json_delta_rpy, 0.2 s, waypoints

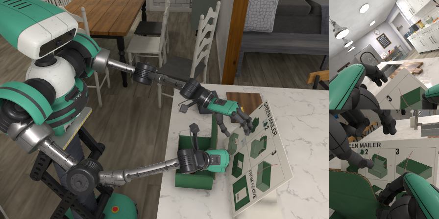R 651 -49 208, -8 71 -69, 99 14 3, 5, tips 15 35 124, 24 55 126, 6 56 125, -10 40 66, -22 39 59. L 709 -31 314, 55 -19 -82, -77 27 -58, 63, tips 15 -8 124, 24 -85 125, 6 -86 126, -10 -40 66, -21 -40 59. Base. Camera 629 -768 961, -18 77 -62, 97 23 0

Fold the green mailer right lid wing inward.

{"right": {"position": {"x": -0.1, "y": 0.1, "z": 0.1}, "grip": 0.00, "thumb": {"thumb_x": 0.0, "thumb_y": 4.0, "thumb_z": 0.0}, "index": {"index_x": 0.0, "index_y": 0.0, "index_z": -1.0}, "middle": {"middle_x": 0.0, "middle_y": -5.0, "middle_z": 0.0}, "ring": {"ring_x": -0.1, "ring_y": -0.3, "ring_z": -0.2}, "little": {"little_x": 0.2, "little_y": 0.0, "little_z": 0.1}}, "left": {"position": {"x": 0.0, "y": 0.1, "z": 0.1}, "thumb": {"thumb_x": 0.1, "thumb_y": -0.1, "thumb_z": 0.0}, "index": {"index_x": 0.0, "index_y": -0.2, "index_z": 0.0}, "middle": {"middle_x": 0.0, "middle_y": -0.5, "middle_z": 0.0}, "ring": {"ring_x": -0.1, "ring_y": 0.3, "ring_z": -0.5}, "little": {"little_x": 0.3, "little_y": 0.0, "little_z": -0.1}}, "base": {"forward": 0.1, "left": 0.2, "turn_left": 0.0}}
